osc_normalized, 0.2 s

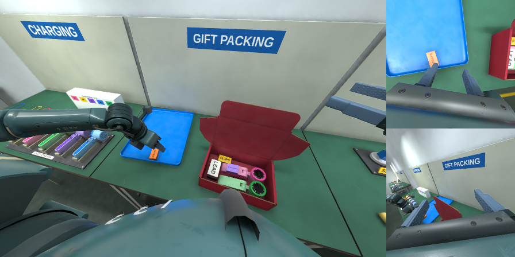R 425 -234 1212, 70 71 -8, 71 -70 -1, 110. L 381 249 932, 30 -16 -94, -28 -96 7, 59. Base. Camera 108 21 1353, 69 18 -71, 26 -97 0

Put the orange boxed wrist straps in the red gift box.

[0.000, 0.000, 0.000, 0.000, 0.000, 0.000, -1.00, 0.031, 0.087, -0.013, 0.034, 0.039, 0.217, -0.08, 0.000, 0.000, 0.000]
